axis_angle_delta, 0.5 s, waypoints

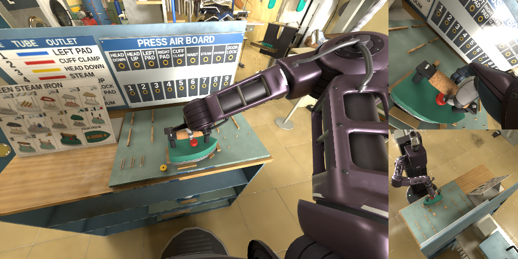R 456 -27 149, 3 -2 -100, 100 9 2, 27, tips 13 19 104, 21 58 105, 5 59 105, -8 36 47, -18 35 43. Base. Head -6 47. Camera 131 -10 519, 68 -7 -73, -10 -99 0

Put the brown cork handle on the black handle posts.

position: -0.1 0.1 0.5; rotation: -0.88 -0.35 -0.32 1.7; gripper: 1.2; thumb: 0.3 2.2 -0.6; index: -0.2 -1.3 -0.3; middle: 0.0 -0.9 -0.3; ring: 0.0 0.0 0.0; little: 0.1 -0.1 0.1
base: 0.0 0.0 0.0
